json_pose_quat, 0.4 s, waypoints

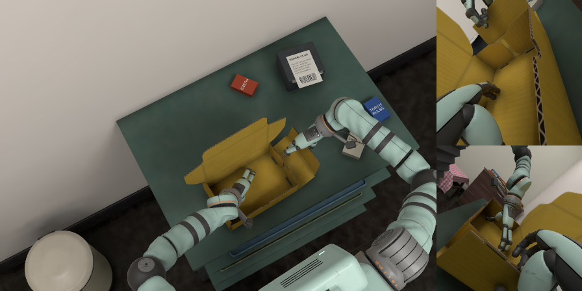R 450 -290 857, 7 29 -96, 22 93 29, 30, tips 12 10 91, 13 68 91, 5 37 62. L 456 -103 778, 2 -2 -100, -52 85 -3, 81, tips 13 31 89, 18 -110 90, 3 -109 92. Base. Camera 37 166 2469, 33 -16 -93, -56 -82 -5
{"right": {"position": [0.450, -0.290, 0.857], "rotation": [0.018, 0.113, 0.982, 0.148], "gripper": 0.030, "thumb": [0.012, 0.010, 0.091], "index": [0.013, 0.068, 0.091], "middle": [0.005, 0.037, 0.062]}, "left": {"position": [0.456, -0.103, 0.778], "rotation": [0.007, -0.270, 0.963, -0.013], "gripper": 0.081, "thumb": [0.013, 0.031, 0.089], "index": [0.018, -0.110, 0.090], "middle": [0.003, -0.109, 0.092]}, "base": [0.000, 0.000, 0.000]}

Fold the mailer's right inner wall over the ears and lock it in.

{"right": {"position": [0.455, -0.221, 0.876], "rotation": [0.006, 0.115, 0.992, 0.052], "gripper": 0.028, "thumb": [0.012, 0.010, 0.090], "middle": [0.005, 0.037, 0.063]}, "left": {"position": [0.454, -0.103, 0.766], "rotation": [0.000, -0.267, 0.964, 0.002], "thumb": [0.015, 0.027, 0.092], "middle": [0.005, -0.104, 0.096]}}
